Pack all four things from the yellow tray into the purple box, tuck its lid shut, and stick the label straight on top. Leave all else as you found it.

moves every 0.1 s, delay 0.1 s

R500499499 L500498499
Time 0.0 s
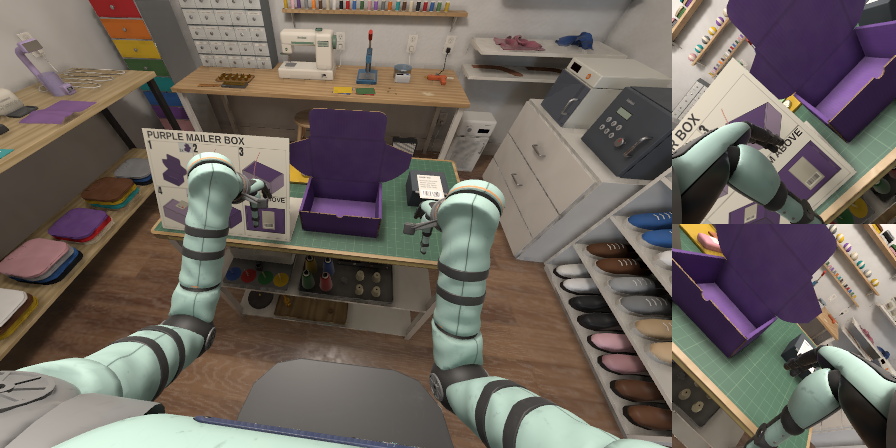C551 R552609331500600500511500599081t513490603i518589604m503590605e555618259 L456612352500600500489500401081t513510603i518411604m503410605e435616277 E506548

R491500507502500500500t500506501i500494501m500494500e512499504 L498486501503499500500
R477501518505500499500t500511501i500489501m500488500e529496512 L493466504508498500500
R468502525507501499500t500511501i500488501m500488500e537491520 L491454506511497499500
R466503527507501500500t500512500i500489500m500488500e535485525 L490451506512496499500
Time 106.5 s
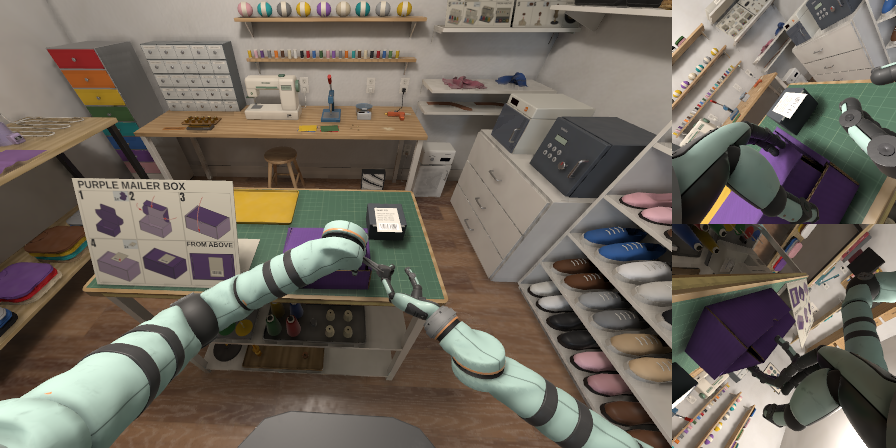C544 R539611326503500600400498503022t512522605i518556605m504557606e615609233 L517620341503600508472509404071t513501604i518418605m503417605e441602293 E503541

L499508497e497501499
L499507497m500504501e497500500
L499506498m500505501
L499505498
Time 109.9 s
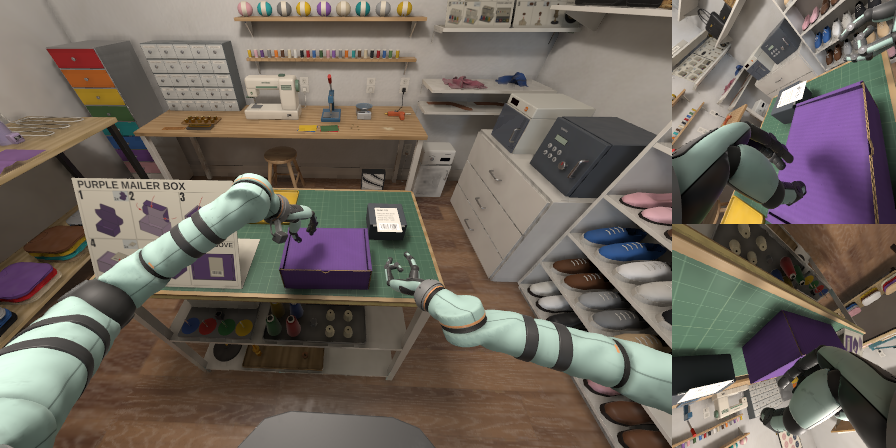C544 R541618340502496600418558504018t513517604i513560605m505537562e621588263 L480611354501600504428504430023t513479604i518444605m503442605e408587292 E503541

R503506515500499483500t500502500i500499500m500500501 L460490516499516502500t500499500i500501500m500500501
R502506515500499483500t500508498i500492498m500500499 L462490515500516502500t501491498i500505499m500502499
R503506514499499483500t499495501i498507501m500500501 L475492510500510501500t499505501i500496501m500498500
R504506514499499483500 L491497503500504501500m500499500
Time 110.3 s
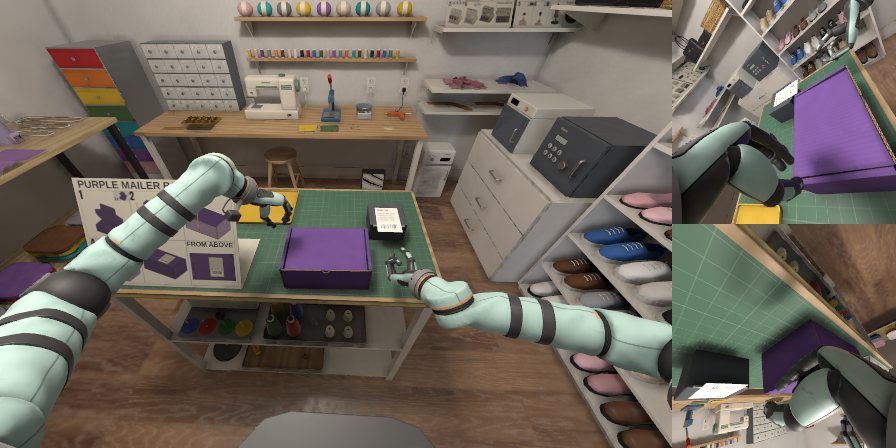C544 R542621347499496600436577503009t513524603i514554604m505537562e618582272 L463607362501600503413502450018t513475603i518446604m503443605e403581291 E503541

R504507515500499483500 Li500496501
R503507515500498483500i500502501 L501498498t500503501
R503507515500498483500t500499501
R503508515499499483500
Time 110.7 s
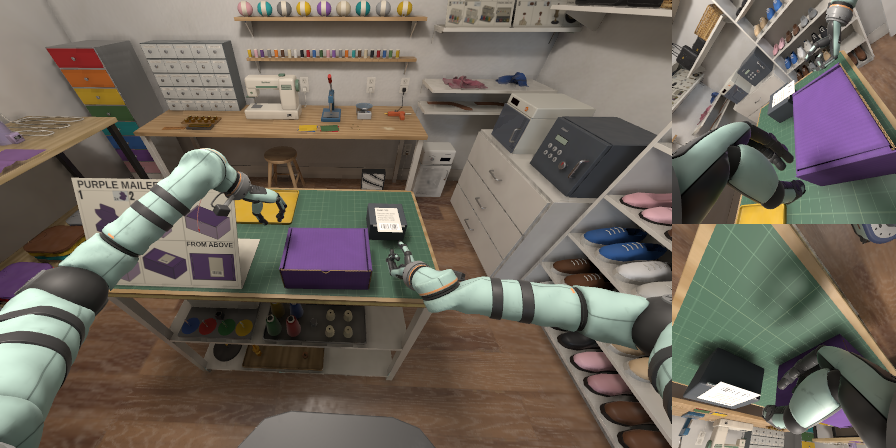C544 R544625354496497600459591501014t512521604i513559605m505537562e614578280 L461606363500600503412501453023t513478604i518443605m503442605e403580292 E503541

R503508516499499483500
R503508516500498483500
R504508515500498483500
R504507514499498483500
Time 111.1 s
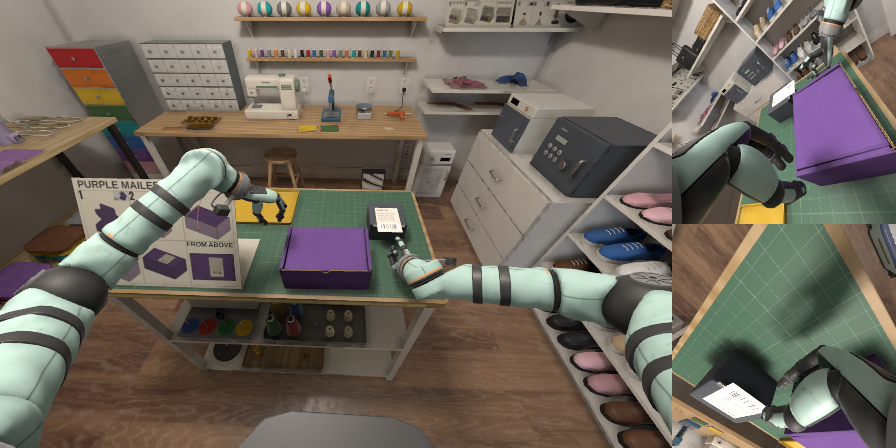C544 R545629362493498600484599501015t512520605i513559606m505537562e607576286 L461606362500600503412501453024t513479604i518443605m503442605e403580292 E503541

R502504509499499489500
hold
hold
R501498499
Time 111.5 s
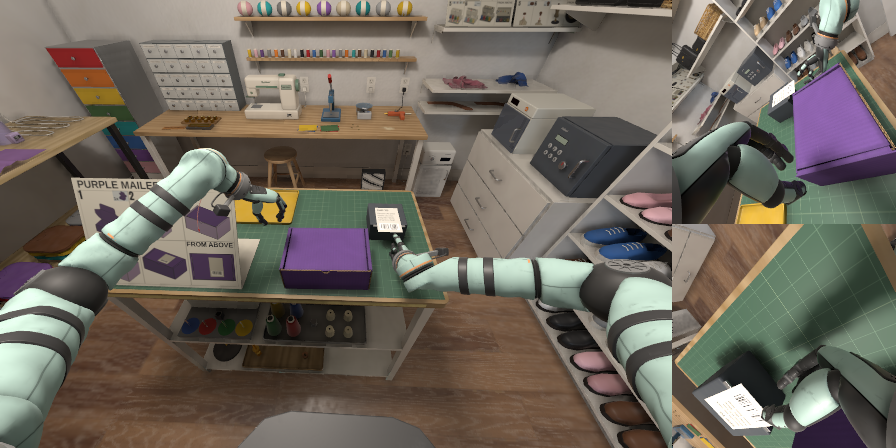C544 R546632366490500600500600500015t512520605i513559606m505537562e603574290 L461606362500600503412501453024t513479604i518443605m503442605e403580291 E503541

hold
R500499504t500506500i500495500e495497504
R499499517i500494500
R498498526t500506500i500494500
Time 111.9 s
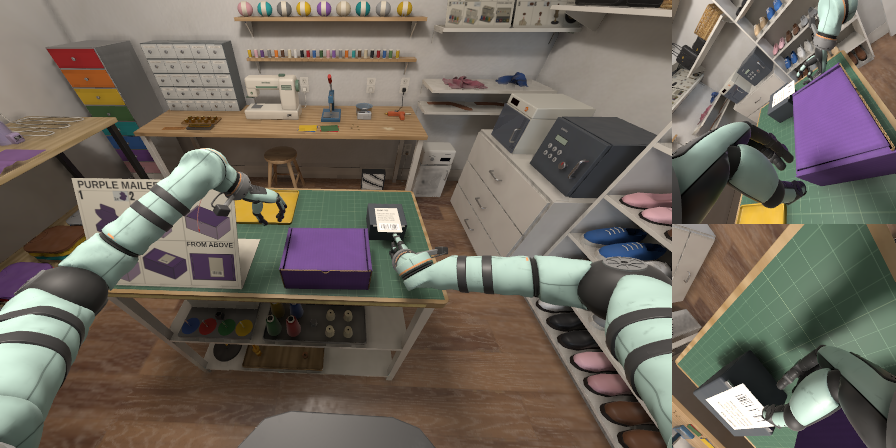C544 R546632368491500600500600500012t513522605i513557606m505537562e602574291 L461606363500600503412501453024t513479604i518443605m503442605e403580292 E503541

R498498523t500506500i500494500
R498498515t500505500i500494500
R500498506t500505500i501494500
Rt500506500i501493500
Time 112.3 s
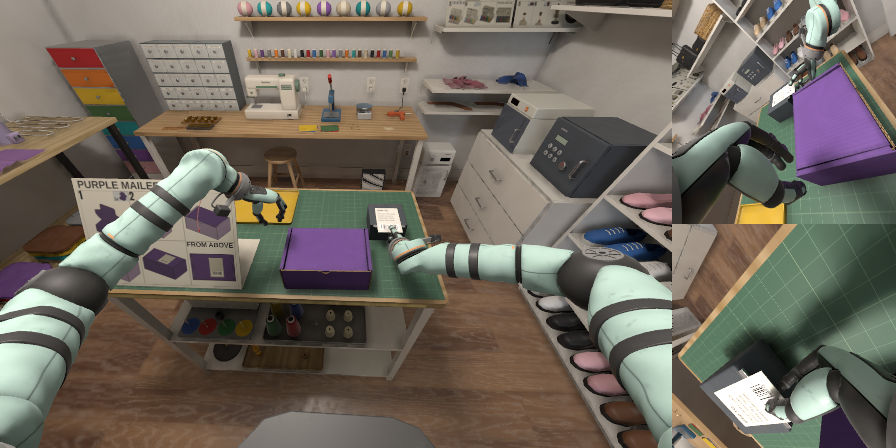C544 R545632377491500600500600500001t513529605i513550606m505537562e597573294 L461607362500600503412501453024t513479604i518443605m503442605e403580291 E503541

Rt500506500i501494500
Rt500506499i501495499
Rt500505498i501494498
Rt501508497i502491497m500500497
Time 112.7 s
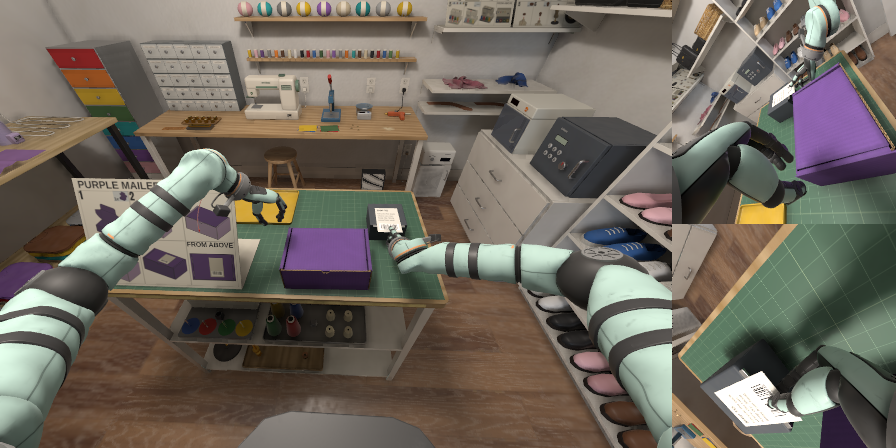C544 R545632377491500600500600500000t513534605i514545606m505537562e597573294 L461606362500600503412501453024t513479604i518443605m503442605e403580291 E503541

Ri501491497
R500498499
Rm500500497
hold
Rm500500497
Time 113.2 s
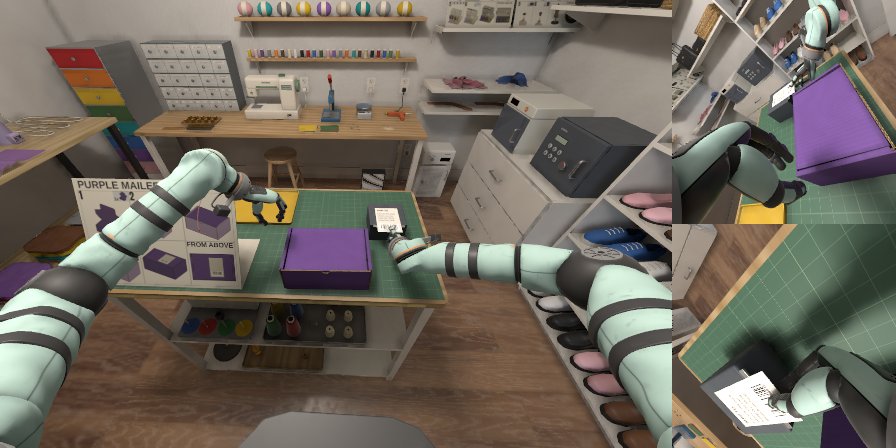C544 R545632377491500600500600500000t513534605i514543605m505537558e596573294 L461606362500600503412501453024t513479604i518443605m503442605e403580291 E503541

Rm500500497
R500496498 Lt500503500i500496500m500497500
R501490496501499500500
R500479494 Lt500503500
R498463492
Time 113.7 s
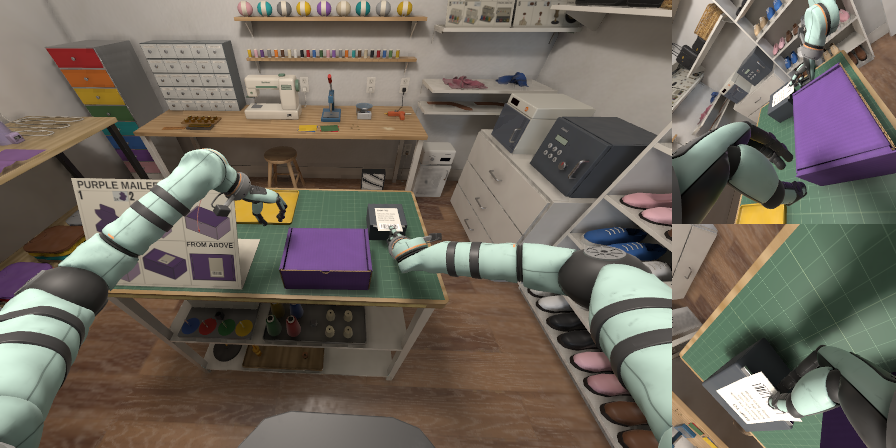C544 R545630377490500600500600500000t513535604i514543606m505537555e597572294 L461607362500600503412501453028t513481604i518440605m503440605e403580291 E503541

R492455490499500500500
R479460484498501500500
R468468478497502500500
R461475475497502500500
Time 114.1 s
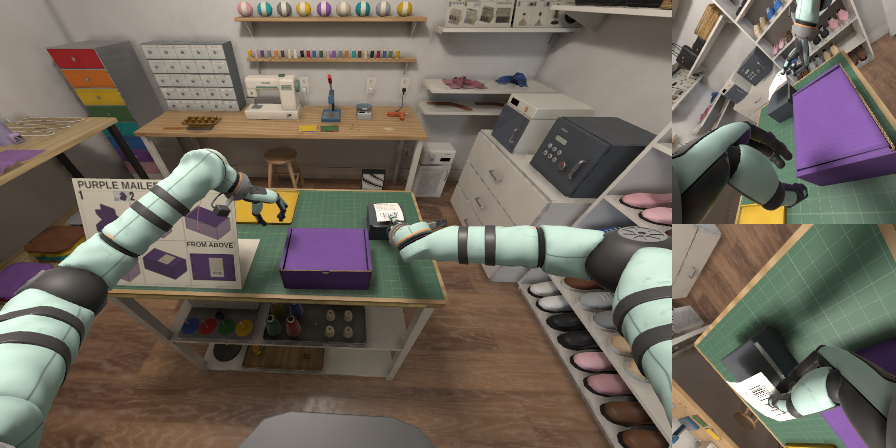C544 R541614372490501600500600499000t513535604i514543605m505537555e600562295 L461606362500600503412501453031t513482604i518439605m503439605e403580292 E503541

R459480474496501500500 L506500501
R458484472496501500500 L521504504
R458489472496501500500e469495513 L535507506500499500500
R459497472495499500500e466497512 L540508508
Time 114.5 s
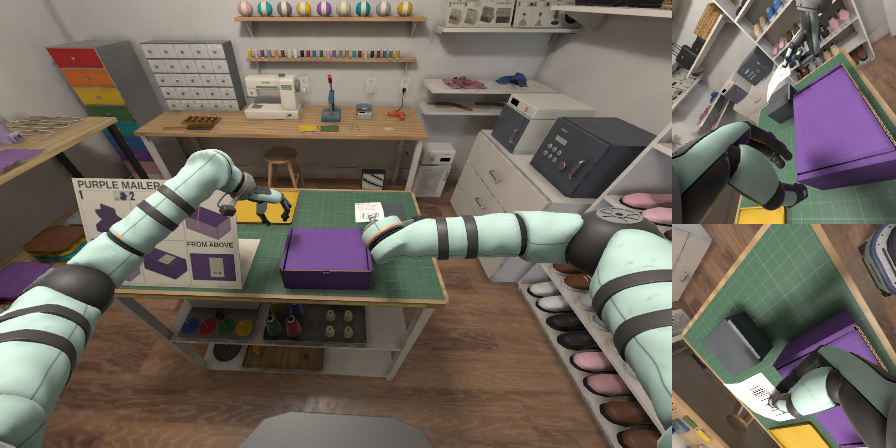C544 R524606361492507599500600493000t513535604i514543605m505537555e591559300 L465608364500600503412501453031t513482604i518439605m503439605e406581293 E503541

R460505473493498501500 L534506506
R464512476491497501500 L518502502
R472515480489497500500
R485514488485499500500 L501498498501500500500
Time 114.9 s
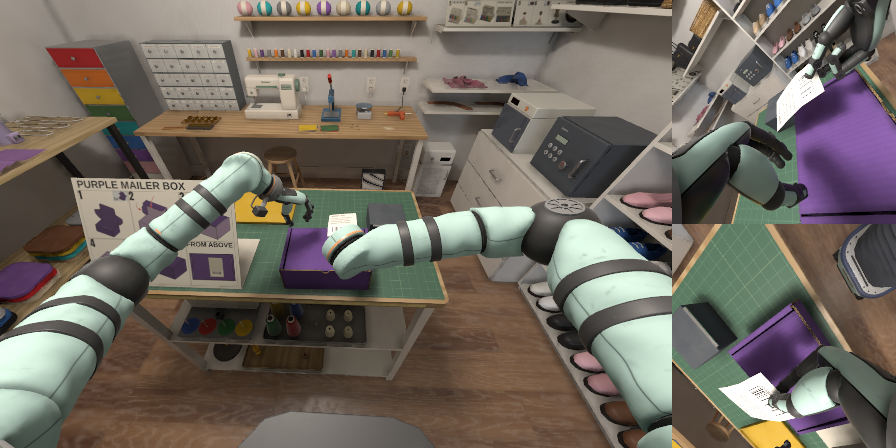C544 R506608349489517598500598483000t513535604i514543605m505537555e577559304 L477611366500600502412501452031t513482604i518439605m503439605e415582298 E503541

R495512495484500501500
R500511497486499501500 L501498499
R502509498489499500500
R502504499494500500500
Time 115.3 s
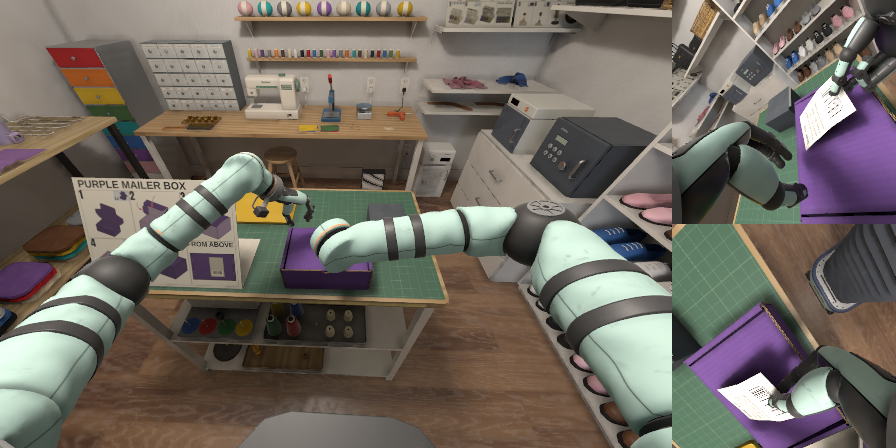C544 R502615346488538592500592462000t513535604i514543605m505537555e574560305 L478611366500600503412501452031t513482604i518439605m503439605e416582298 E503541

R501500498
hold
hold
hold
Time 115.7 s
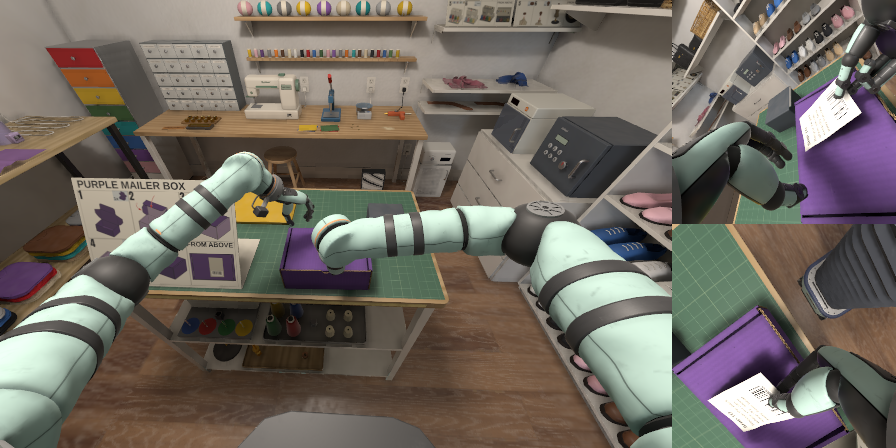C544 R502617346488543590500590457000t513535604i514543605m505537555e573560304 L478610366500600503412501452031t513482604i518439605m503439605e415582298 E503541

hold
R502498500
L501498500
hold
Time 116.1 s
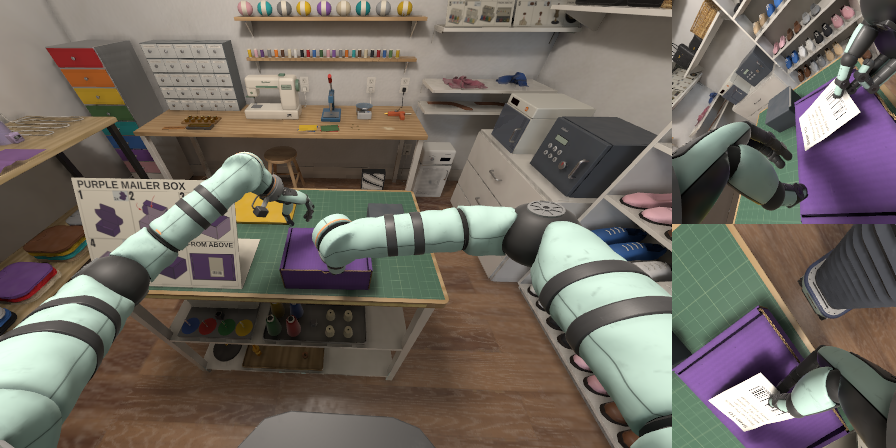C544 R502617346488543590500590457000t513535604i514543605m505537555e573560304 L478611366500600503412501452031t513482604i518439605m503439605e415582298 E503541

R501499498
hold
hold
R500500498498502503500
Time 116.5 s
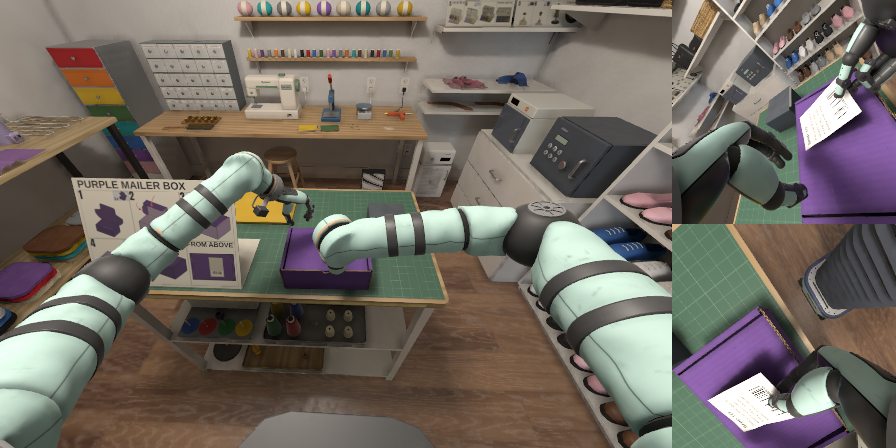C544 R502617346488543590500590457000t513535604i514543605m505537555e574560304 L478610367500600503412501452031t513482604i518439605m503439605e416582298 E503541

R500501497495505507500 L502499498
R500503497495505507500 L519502497
R500504497496503505500 L541507496
R501505497497501502500 L551510495501500500500e535509508
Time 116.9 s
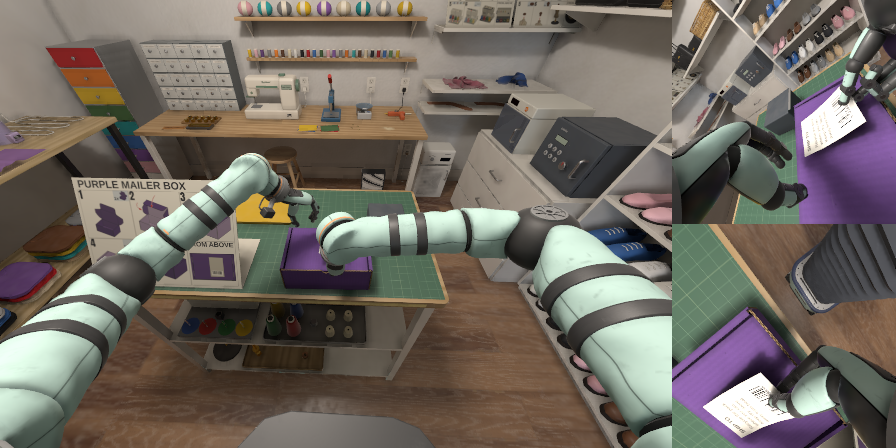C544 R502619345490547587490587452000t513535604i514543605m505537555e575562304 L484612366500600503412501452031t513482604i518439605m503439605e418582299 E503541

R502505497498500501500 L551512495
R501503497 L535518496
L516523497
L504520498
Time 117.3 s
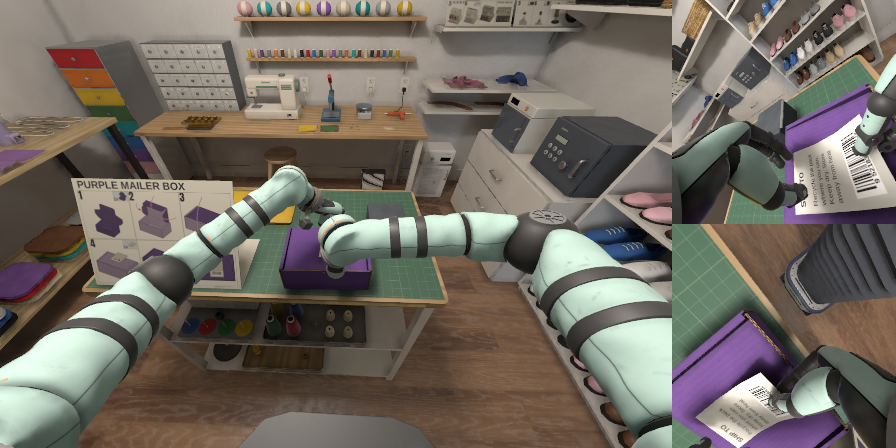C544 R502621344489549586489586449000t513535604i514543605m505537555e575563304 L501619365499600503412501452031t513482604i518439605m503439605e430586301 E503541

L500514498
L499506499
L500502499
hold
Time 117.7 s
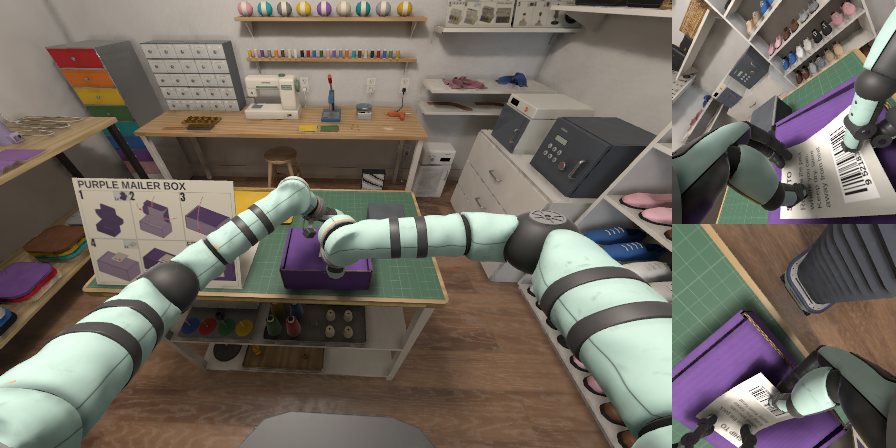C544 R502621345489549586489586450000t513535604i514543605m505537555e575563304 L502624365500600504412502452030t513482604i518439605m503439605e433589300 E503541

hold
hold
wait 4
R500499499t500504499i501496499 L499502499501500499500
Rt500501500i500499500 L499503499501500498500
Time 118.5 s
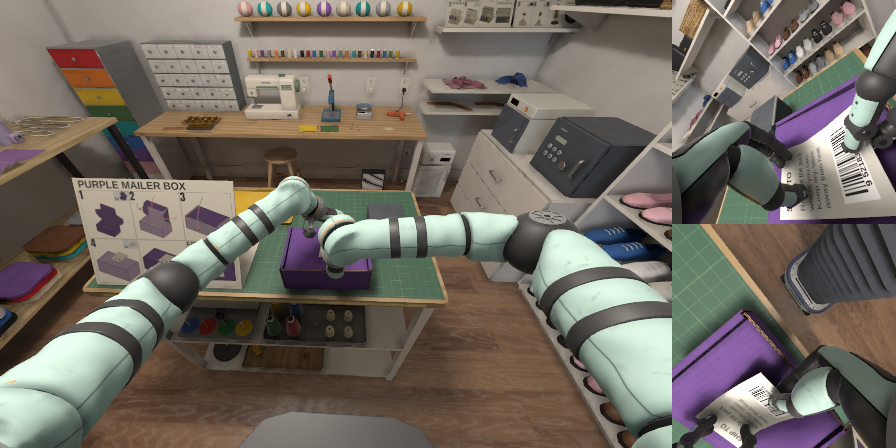C544 R502621345489549586489586450000t513535604i514543605m505537555e575564304 L502624365500600504412502452031t512482604i518439605m503439605e433589300 E503541

Rt500499500i500501500 L499503499501500498500
Rt500498500i500501500
R500499500t500498500i499502500
R500499499t500498500i499505501
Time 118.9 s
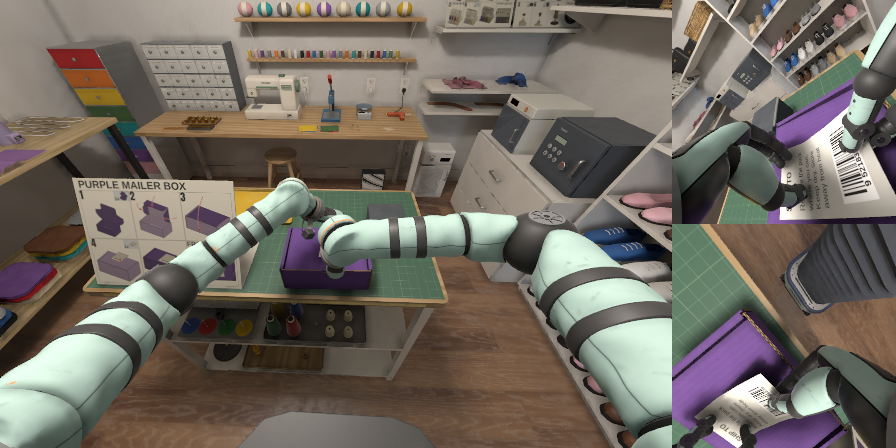C544 R502621345489549586489586450000t512533605i514543605m505537555e575564304 L502624365502600505412504452031t512482604i518439605m503439605e432590300 E503541

R500498493t500493499i498514500m500500502
R500498485t500490499i498516498m500500505
R500497479t501493500i499516497m500500505 Lt500500501
R503495476t500497500i499512496m500500502 L499503499t497500501
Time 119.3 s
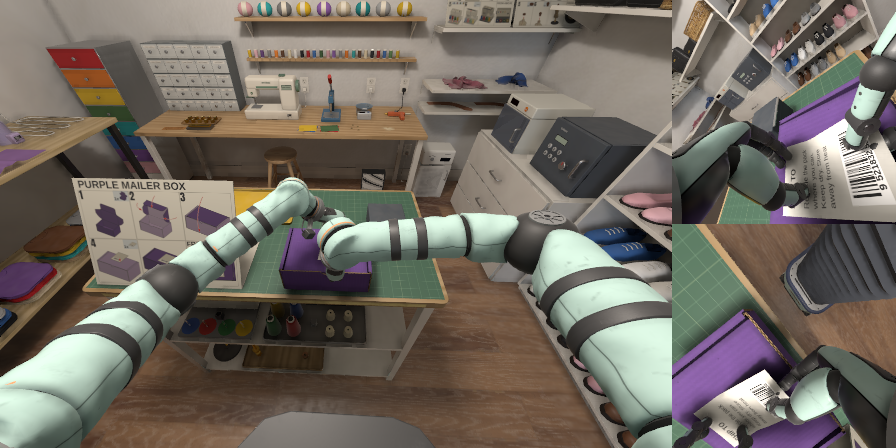C544 R502621342489549586489586450004t512527604i513552606m505537557e575563304 L502624365502600505412504452031t516483604i518439605m503439605e432589300 E503541

R510491473m500500502 L499501500
R518487470i500503499m500500502 L498498499t495499500
R526482469i500500501m500500503 L496495495t495499500
R532479469i500497502 L493492490
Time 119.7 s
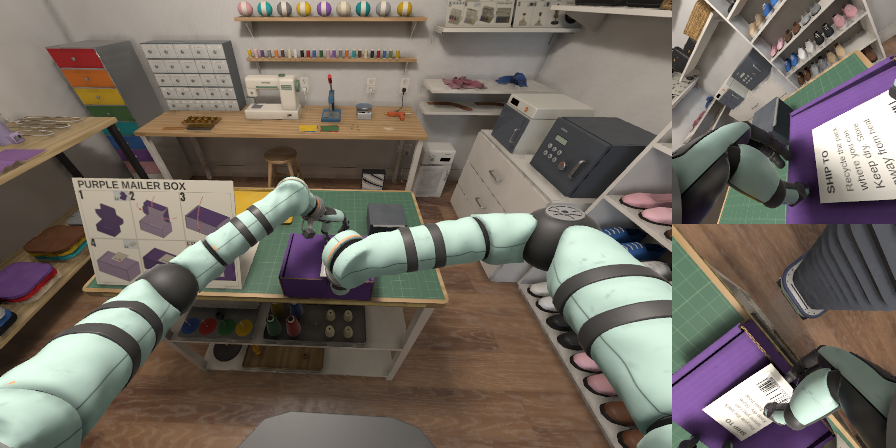C544 R506618331489549586489586450013t512524604i512563602m505536560e581560303 L502624365502600505412504452031t514483605i518439605m503439605e432589300 E503541

R534478469i500495502 L490494483t500500499
R531480471i500494501 L488500481
R519488481i500494501 L492506487
Ri500495501 L497508495
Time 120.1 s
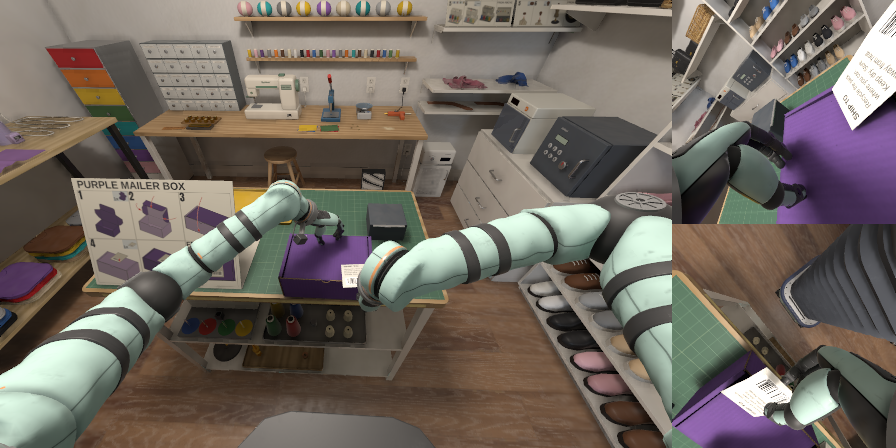C544 R519609318489549586489586450011t512524604i512559605m505536562e594552299 L497623359502600505412504452030t512482604i518439605m503439605e424591296 E503541

R501499500i500496501 L499504500
Ri500496500 L500498500
L502494499t500500501
Ri500498500 L505490497
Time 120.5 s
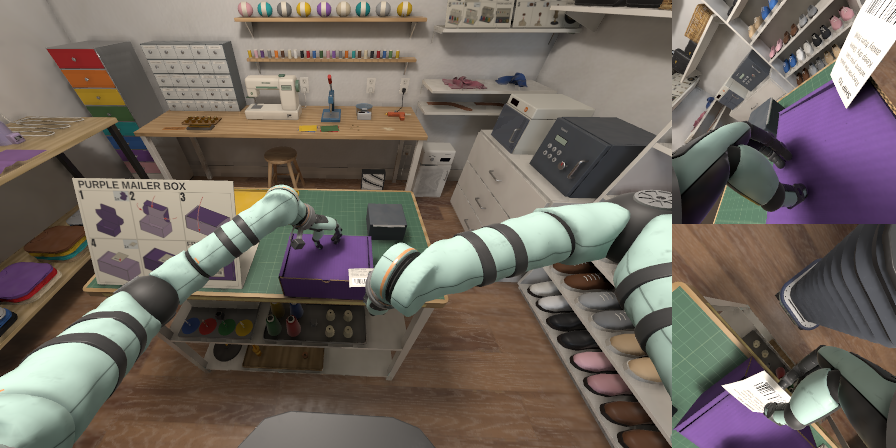C544 R521609317489549586489586450009t512524604i513554606m505536562e596551299 L497625358502600505412504452031t513482604i518439605m503439605e424592296 E503541

Ri500499500 L510493494
L513499492
Ri500501500 L509505494
L503508497
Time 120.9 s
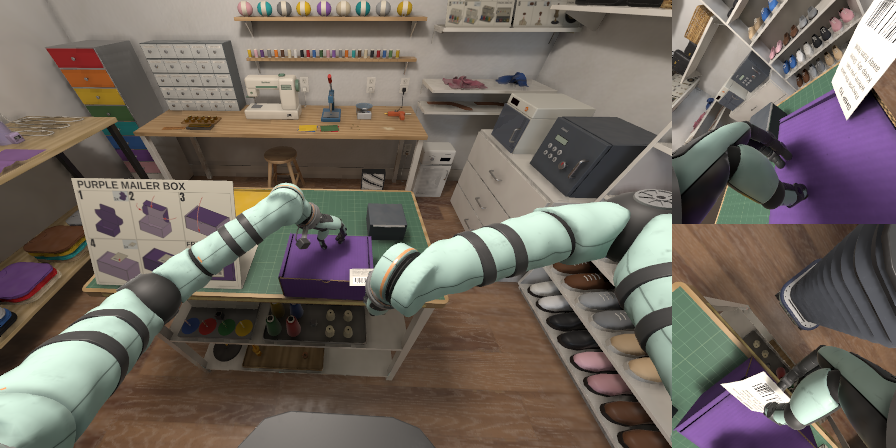C544 R521609317489549586489586450008t512524604i513553606m505536562e595551299 L501623356502600505412504452031t513482605i518439605m503439605e425592296 E503541

hold
L499500499
Ri500501499 L497495497
L495491493
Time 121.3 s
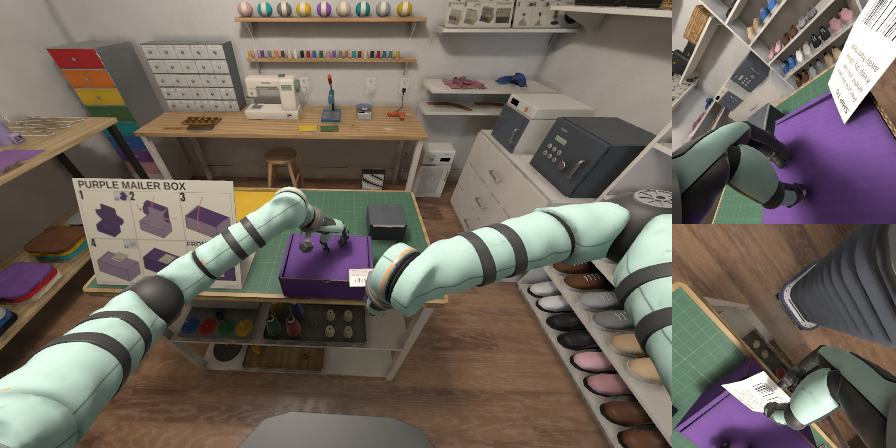C544 R521609317489549586489586450008t512524604i513554606m505537562e595551299 L501625356502600505412504452030t512482605i518439605m503439605e426593296 E503541

L490493484
Ri500502500 L486499478
L490506484
L496509494
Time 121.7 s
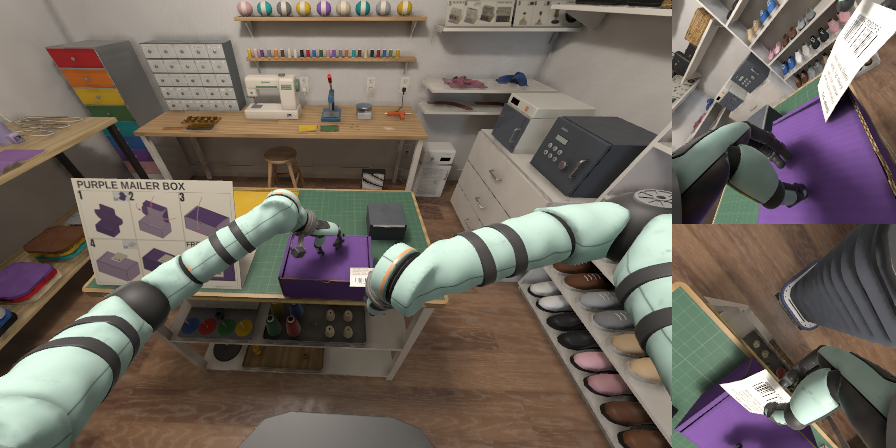C544 R521609317489549586489586450009t512524604i513554605m505537562e595551298 L497623350502600505412504452030t513482605i518439605m503439605e419594293 E503541

L500505499
L501501500
L502496499
Ri499500501 L503491498t500500499
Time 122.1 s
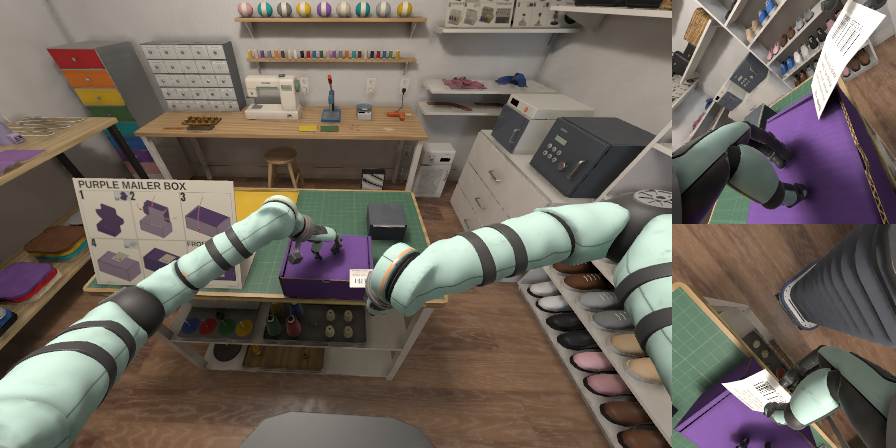C544 R521609317489549586489586450009t512524604i513555605m505537562e596551299 L497625349502600505412504452031t513483605i518439605m503439605e419595292 E503541

L509492494
L514497491
R500498498i500499500 L510504493
L504509497
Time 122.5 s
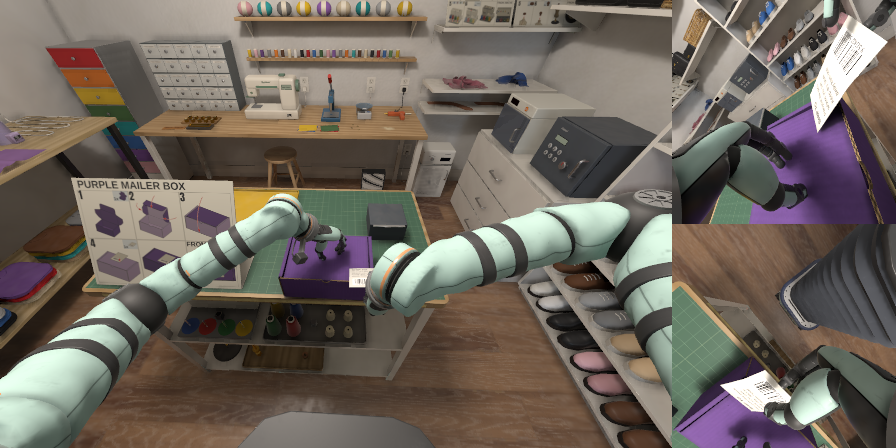C544 R521609317489549586489586450009t512524604i512556606m505537562e596551298 L500623347502600505412504452031t513482604i518439605m503439605e421594293 E503541

Ri500499500
Ri500499500 L499496499t500500501
L495478498
Ri500499499 L489459495e488483507
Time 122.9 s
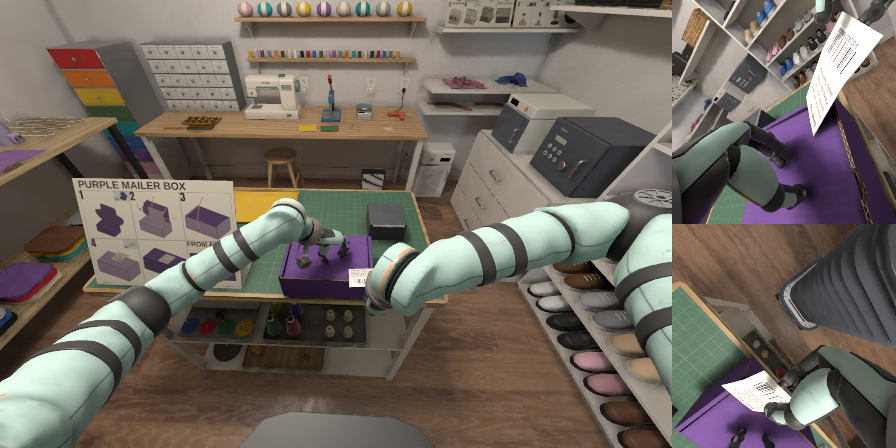C544 R521608317489549586489586450009t512524604i512555606m505537562e595551299 L501625346502600505412504452031t512483604i518439605m503439605e421595293 E503541

L474461488e476484499
L461471481
L454478478
L452480478
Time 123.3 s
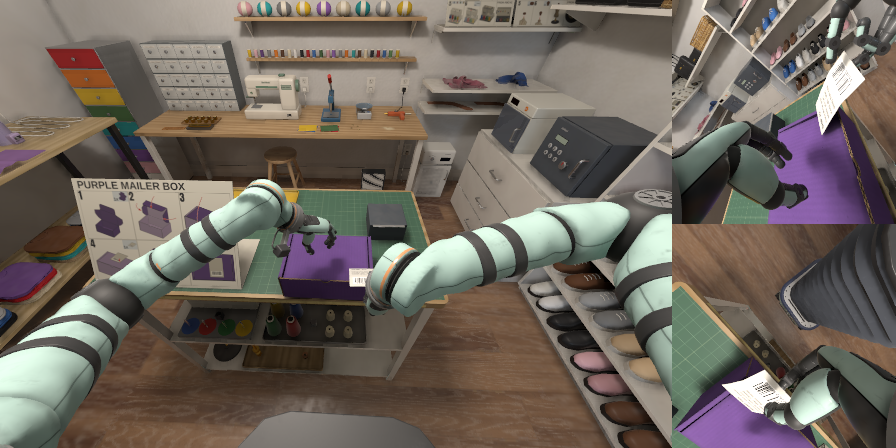C544 R521609317489549586489586450008t512524604i513554605m505537562e595551298 L491610342502600506412505452031t512483605i518439605m503439605e410589291 E503541

L452480478
L457482480
L474489487e480491484
Ri500501501
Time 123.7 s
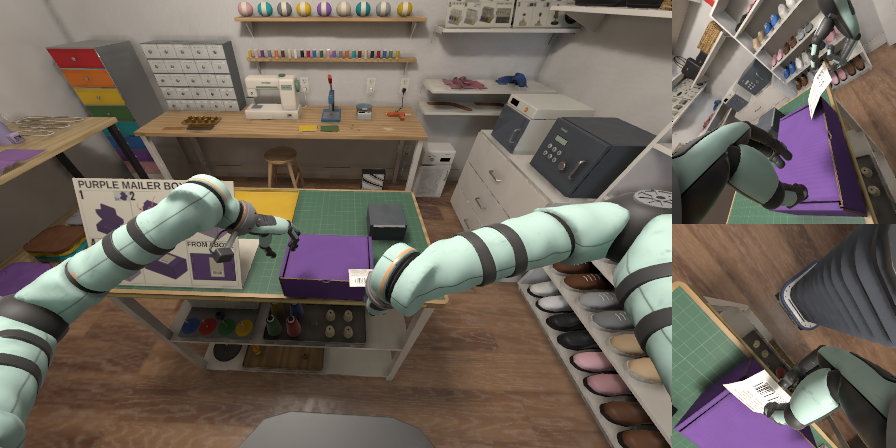C544 R521609317489549586489586450008t512524604i513554605m505537562e596551299 L471602333503600506412505452031t512483605i518439605m503439605e392581281 E503541

L500498499
hold
hold
hold
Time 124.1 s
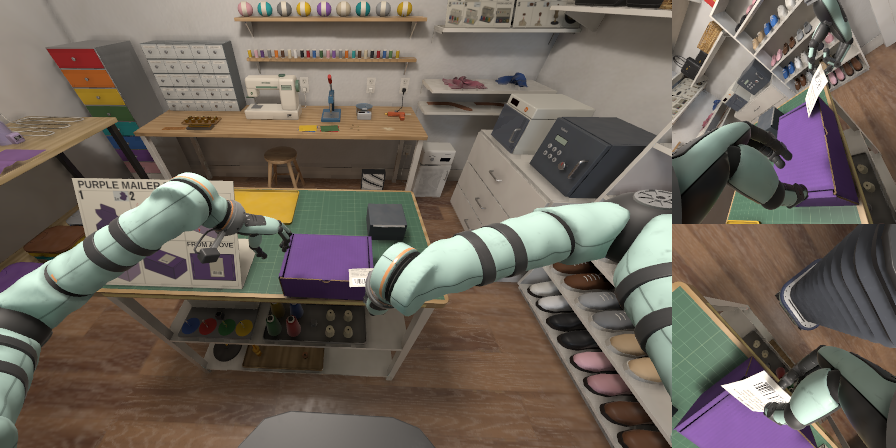C544 R521609317489549586489586450009t512524604i513555606m505537562e596551299 L469601332502600505412504452031t512483605i518439605m503439605e391581279 E503541

Rt500503500i500494499
Rt500504500i500493499
Rt500504500
Rt500504500i500501500
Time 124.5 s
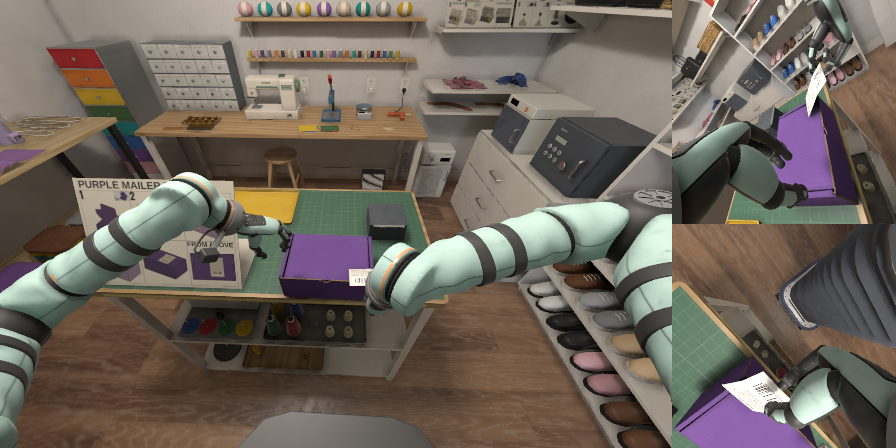C544 R521609317489549586489586450005t512526604i513551605m505537562e596551299 L469601332502600505412504452031t512483605i518439605m503439605e391581279 E503541

Rt500504500i500502500
Rt500504500
Rt500504500
Rt500504500
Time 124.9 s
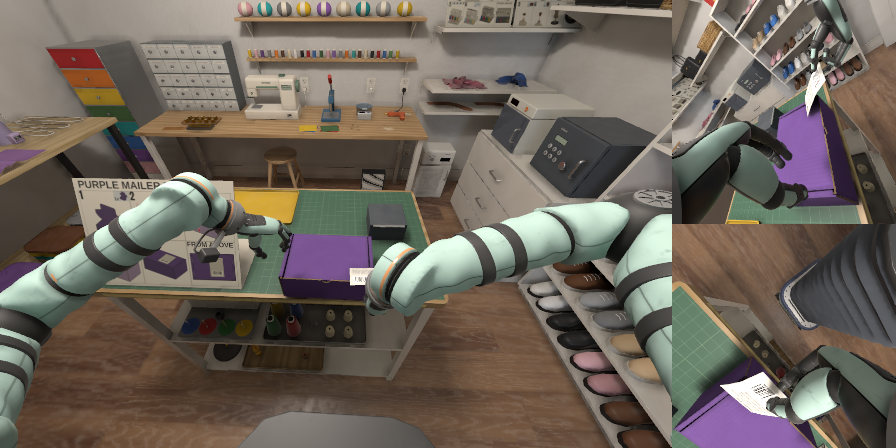C544 R521609317489549586489586450001t513531604i513551605m505537562e596551299 L469601332502600505412504452031t512483605i518439605m503439605e391581279 E503541

Rt500504500
Rt500504500
Rt500502499i500497499m500500499
Rt501504498i501494498m500500497
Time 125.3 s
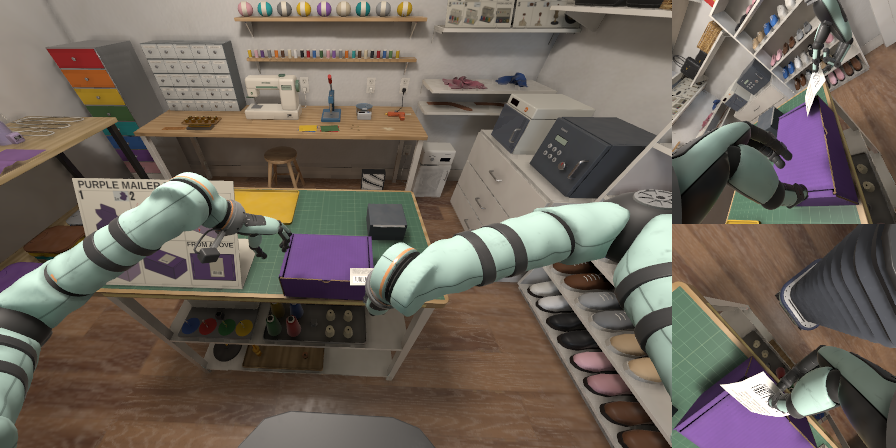C544 R521609317489549586489586450000t513535604i513551605m505537562e596551299 L469601332502600505412504452031t512483605i518439605m503439605e391581279 E503541

hold
Rt501504498i501495499m500500497
Rt500504499m500500497 L505500502
Ri500497500 L518506511
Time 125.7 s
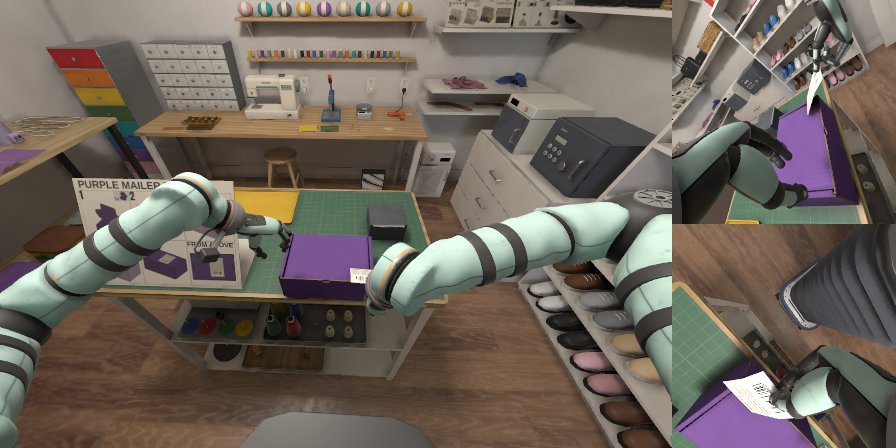C544 R521609317489549586489586450000t513537603i514547604m505537560e596551299 L469601332502600505412504452031t512483605i518439605m503439605e391581279 E503541

Ri500497499m500500497 L531511519
L537512522
Rm500500497 L537513521
Rt500505498 L535517519
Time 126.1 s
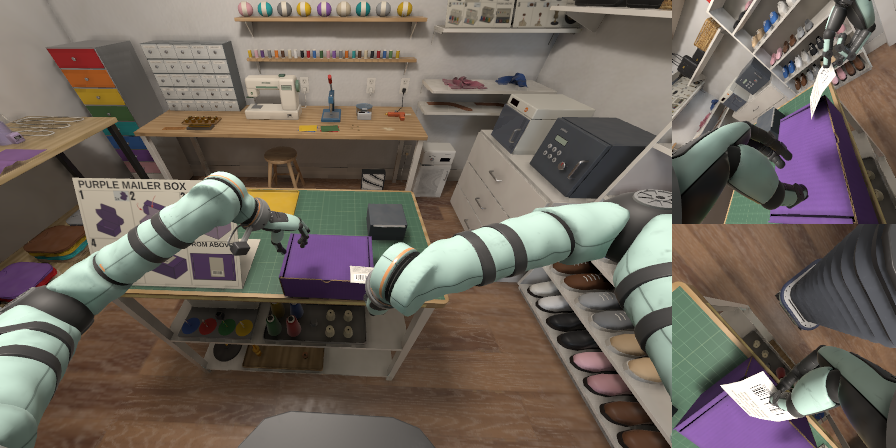C544 R521609317489549586489586450000t513537604i514547604m505537556e596551299 L480606339502600504412504452031t512483605i518439605m503439605e401585288 E503541

L533521517
L531525515e534518508
Rt501504499i501496499 L525524511
L514514505
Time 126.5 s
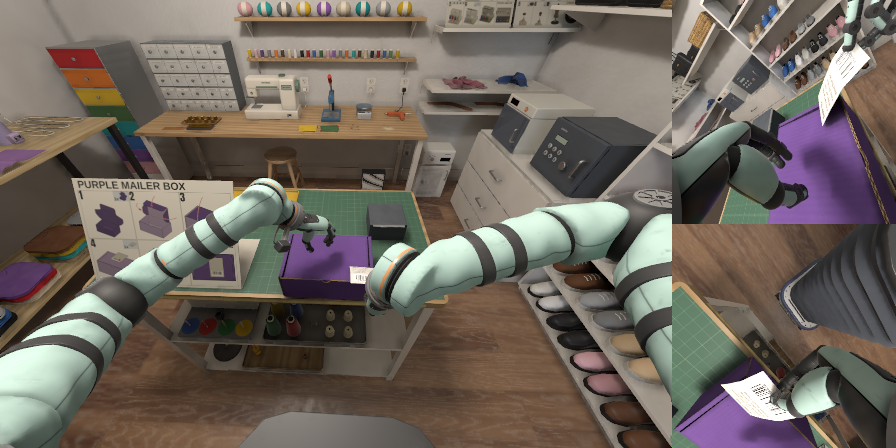C544 R521608317489549586489586450000t513537603i514547604m505537555e595551299 L494615348502600504412504452031t512483605i518439605m503439605e416590294 E503541

hold
hold
hold
L500499499
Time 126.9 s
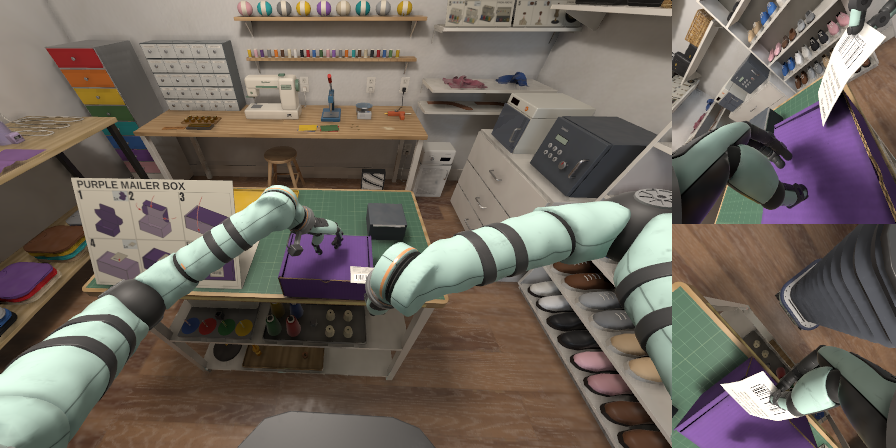C544 R521608317489549586489586450000t513537604i514547605m505537554e595551298 L497619349502600505412504452031t512483605i518439605m503439605e419592294 E503541

L501501499
R500499500502500499500 L501508499
R499498501504500499500 L500513499
R498498500504500499500 L500512499
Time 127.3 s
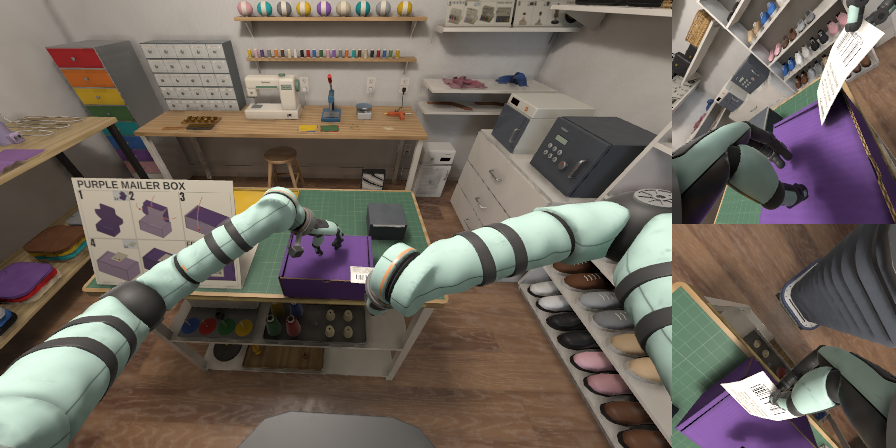C544 R521608317490548587489586451000t513537604i514547605m505537554e595551299 L498621349502600505412504452031t512483605i518439605m503439605e419593293 E503541

R499498500504500499500 L500507500
R499498500504500500500 L500502502
R499498501504500500500 L499501504
R500498502504500499500 L499501509
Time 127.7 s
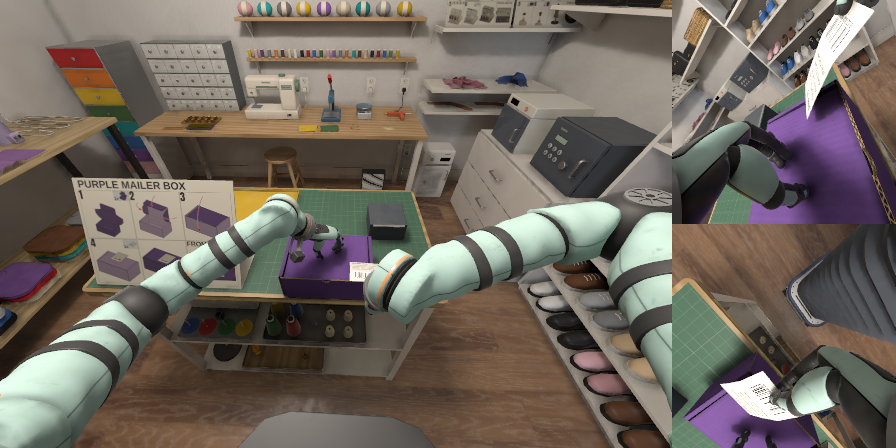C544 R521608318490543590490589456000t513537604i514547605m505537554e594551300 L498625350502600505412504452032t514483605i518439605m503439605e420595293 E503541

R500499502504500499500 L500501512t497499499
R499499501504500499500 L500501513t497498499
R499498501504500499500 L499501513t496498499
R499498502504500499500 L499501509t496497499
